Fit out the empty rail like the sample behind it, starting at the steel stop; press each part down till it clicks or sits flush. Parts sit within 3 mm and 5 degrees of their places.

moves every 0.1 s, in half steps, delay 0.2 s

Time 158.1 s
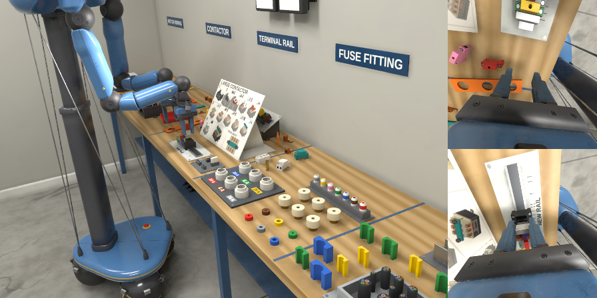C522 R443669721500600500409500458029e364619709 L418668771500600500409500459042e353621816

R502510502 L500500500
R502510502
R500510500
R500510500
R500510500
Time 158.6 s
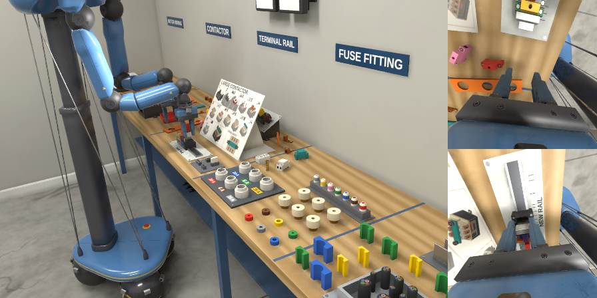C522 R443672722500600501409500458029e364619709 L418668771500600500409500459042e353621817

R500510500
R500512500
R500512500
R500500500
hold
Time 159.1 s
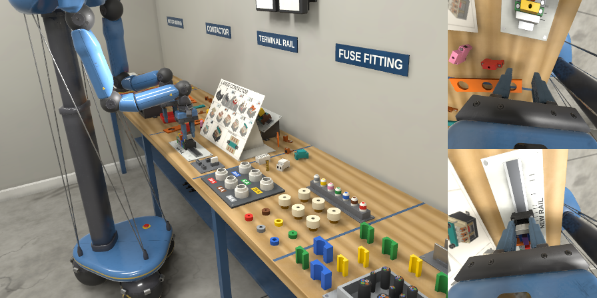C522 R443674722500600501409500458029e364619709 L417668771500600500409500459042e353621817

hold
hold
hold
hold
R500500500500500500510 L500498504500502500520
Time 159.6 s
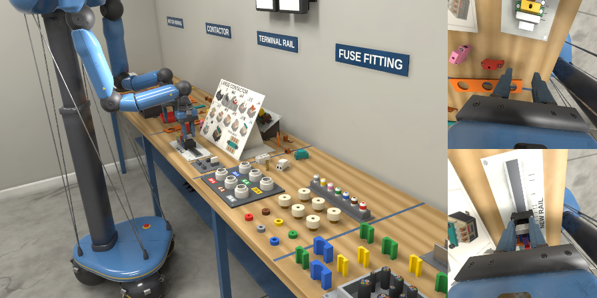C522 R443674722500600501409500458029e364620709 L418668771500600500409500459042e353621817

L502494520500508502500
L502492542500514502500
L502486566500524504500
L502482585501530506500
L503480593502534504500
